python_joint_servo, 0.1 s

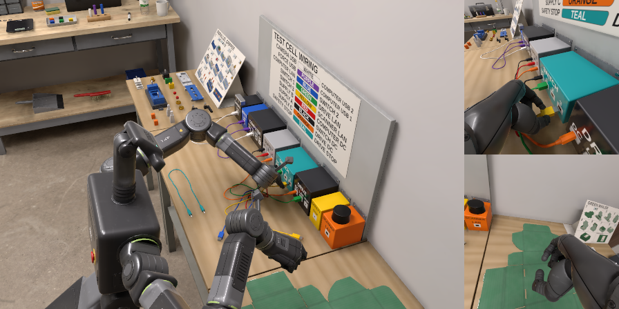R joints 152 77 -106 127 -94 91 -98, 419 -318 241, 13 22 -97, 87 -50 0, 8, tips 18 30 107, 18 64 108, 7 43 74, -10 41 66, -22 39 60. L joints 115 17 -120 82 65 -90 166, 655 173 50, 54 0 -84, -4 -100 -3, 3, tips 15 -34 124, 16 -59 125, 6 -45 63, -10 -44 56, -22 -42 50. Torso joints 186. Base. Camera 4 -1016 1183, 28 75 -59, 94 -35 0
right.servo_j([2.654, 1.336, -1.851, 2.210, -1.634, 1.597, -1.709])
right.gripper.move(0.008)
right.move_thumb(0.018, 0.030, 0.107)
right.move_index(0.018, 0.064, 0.108)
right.move_middle(0.007, 0.043, 0.074)
right.move_ring(-0.010, 0.041, 0.066)
right.move_little(-0.022, 0.039, 0.060)
left.servo_j([1.999, 0.291, -2.091, 1.438, 1.126, -1.574, 2.893])
left.gripper.move(0.003)
left.move_thumb(0.015, -0.034, 0.124)
left.move_index(0.016, -0.059, 0.125)
left.move_middle(0.006, -0.045, 0.063)
left.move_ring(-0.010, -0.044, 0.056)
left.move_little(-0.022, -0.042, 0.050)
torso.move(0.186)
base.move(0.000, 0.000, 0.000)

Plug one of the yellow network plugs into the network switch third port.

right.move_middle(0.007, 0.043, 0.075)
right.move_ring(-0.010, 0.040, 0.065)
right.move_little(-0.021, 0.039, 0.059)
left.servo_j([1.996, 0.282, -2.097, 1.415, 1.121, -1.554, 2.892])
left.gripper.move(0.000)
left.move_thumb(0.016, -0.054, 0.117)
left.move_index(0.019, -0.039, 0.117)
left.move_ring(-0.010, -0.043, 0.056)
left.move_little(-0.021, -0.042, 0.050)
